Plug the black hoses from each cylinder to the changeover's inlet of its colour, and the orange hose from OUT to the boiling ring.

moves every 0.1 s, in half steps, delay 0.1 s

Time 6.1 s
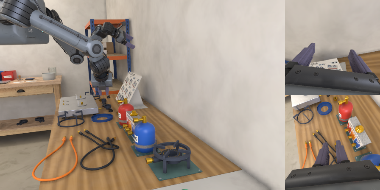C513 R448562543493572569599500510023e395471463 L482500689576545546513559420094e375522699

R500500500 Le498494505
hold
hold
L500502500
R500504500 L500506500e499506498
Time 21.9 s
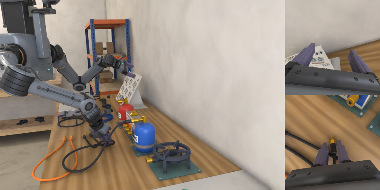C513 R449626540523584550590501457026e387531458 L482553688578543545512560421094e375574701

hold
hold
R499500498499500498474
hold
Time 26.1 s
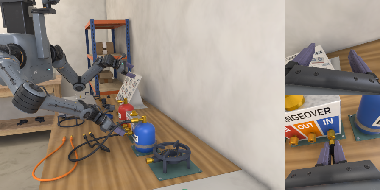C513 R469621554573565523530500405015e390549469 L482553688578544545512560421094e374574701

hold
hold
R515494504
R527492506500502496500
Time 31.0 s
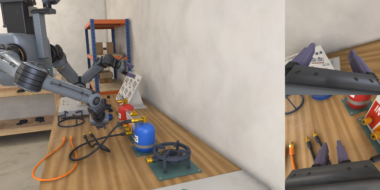C513 R437615563491569571599498514025e397528466 L482553688578543545512560421094e374574701

R472504505498462501500
R471506504496464502500
R476504504496468502500
R480504504498472501500
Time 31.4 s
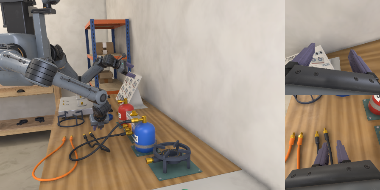C513 R431616564471570565591499542025e404525473 L482553688578543545512560421094e374574701

R484504503500480500500
R487502501500486500500
R493502499498492501500
hold
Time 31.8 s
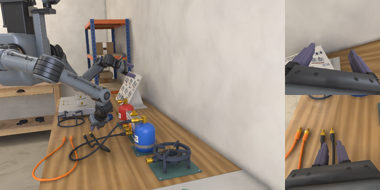C513 R427617565461571559583500556025e408523479 L482553688578543545512560421094e374574701

hold
R488506518500504500505
R477516538500510500500
R469528550503512501500
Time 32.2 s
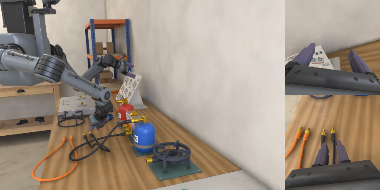C513 R426617566460571558583500556025e408524480 L482553688578543545512560421094e374574701

R469534550502512499500
R477538538500508500500
R484538524
R492532512
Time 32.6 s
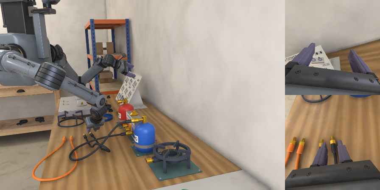C513 R420624576465571562587500550030e408531481 L482553688578544545512560421094e374574701

R496522506
R500512500
hold
hold
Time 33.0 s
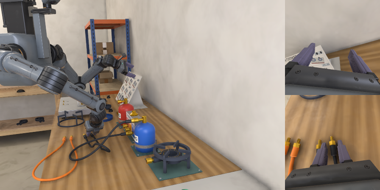C513 R419629578465571562587500549030e408535483 L482553688578544545512560421094e374574701

R500500500500500500470
hold
hold
hold
hold
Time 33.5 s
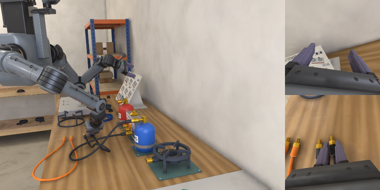C513 R419630578465571562587500549016e408535483 L482553688578544545512560421094e374574701

hold
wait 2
R505478502
R510460504500502500500
R517460504500512500500
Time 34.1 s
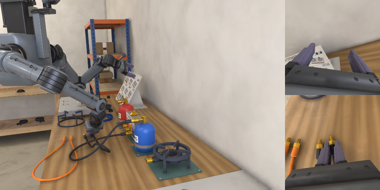C513 R419628578465570562587500549015e408534483 L482553688578544545512560421094e374574701

R514470503500524500500
R512476503500532500500
R512482503500536500500
R514484503500538500500
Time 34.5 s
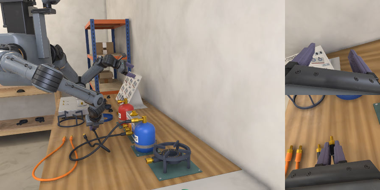C513 R423620579477571567595500532015e403533475 L482553688578544545512560421094e374574701

R515484504500538500500
R514484503500536500500
R517484504500538500500e480502478
R519488503500538500500
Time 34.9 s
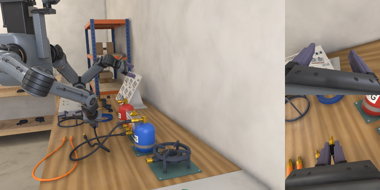C513 R425617580495571570600500507015e398535470 L482553688578544545512560421094e374574701

R520492502500536500500
R522496501500538500500
R525500502500538500500
R523504503500538500500
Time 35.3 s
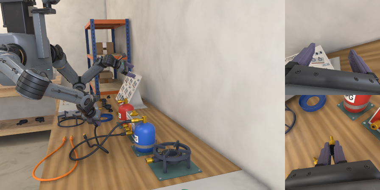C513 R430615580515571569598501478015e395536467 L482553688578544545512560421094e374574701

R522504501500538500500
R520504502499538498500
R520504502499536498500
R522504501500536500500
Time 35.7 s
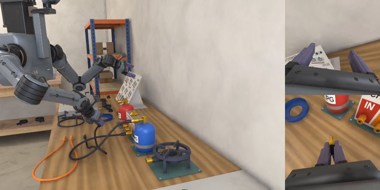C513 R435616580534571562587500451015e393541468 L482553688578544545512560421094e374574701

R522506501500538500500
R522506500498538501500
R520504500498538501500
R520506500500538500500
